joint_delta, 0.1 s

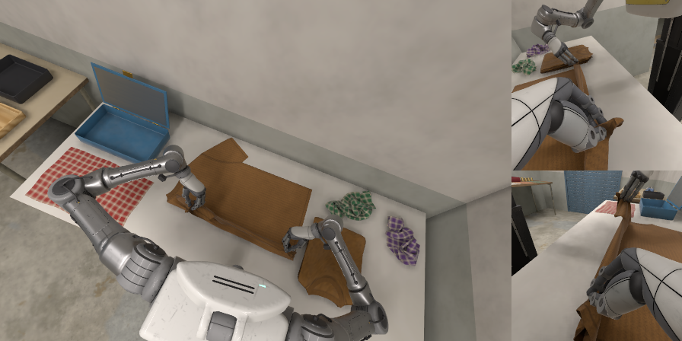R joints 22 49 -29 122 100 -90 -23, 381 -188 879, -50 0 -86, 0 100 0, 0, tips 19 53 130, 25 61 136, 6 59 135, -11 54 132. L joints 23 75 -25 129 118 -79 -31, 368 281 964, -41 0 -91, -2 100 1, 1, tips 18 -45 133, 26 -61 135, 7 -63 136, -11 -57 131. Torso joints 755. Base. Camera 83 22 1982, 48 6 -87, 36 -92 14

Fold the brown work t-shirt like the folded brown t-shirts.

R488509506524494509503500t500507497i498488496m500494497 L466540531548506534503499t501486494i498511496m500506497r500500501 B500500500
